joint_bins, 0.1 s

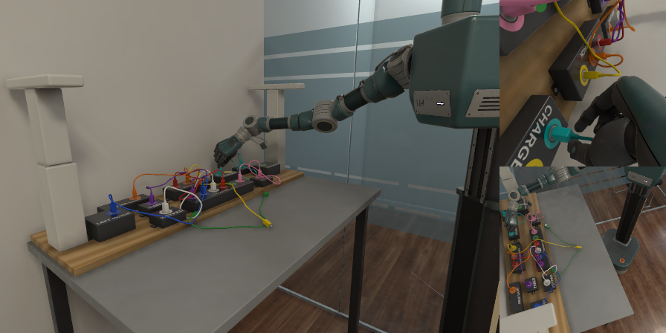R joints 42 50 -17 37 88 -52 -110, 637 -579 99, 44 -37 -82, 63 78 -1, 2, tips 15 34 124, 16 58 125, 6 43 74, -10 40 66, -22 39 59. Torso joints 752. Base. Camera 555 720 402, -3 -97 -23, -100 4 -1

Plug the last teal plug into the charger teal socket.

128 128 128 128 128 128 128 0 128 129 128 128 127 128 128 128 128 128 128 128 128 128 128 128 128 128 128
